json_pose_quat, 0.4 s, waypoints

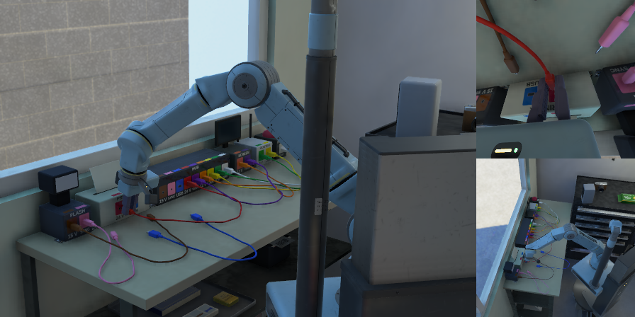R 421 520 43, 19 17 -97, -66 75 0, 11. Base. Camera -1134 526 651, 94 -17 -29, -18 -98 1
{"arm": {"position": [0.421, 0.520, 0.043], "rotation": [0.123, -0.352, 0.927, 0.046], "gripper": 0.011}, "base": [0.000, 0.000, 0.000]}

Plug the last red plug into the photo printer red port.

{"arm": {"position": [0.428, 0.527, 0.043], "gripper": 0.000}}
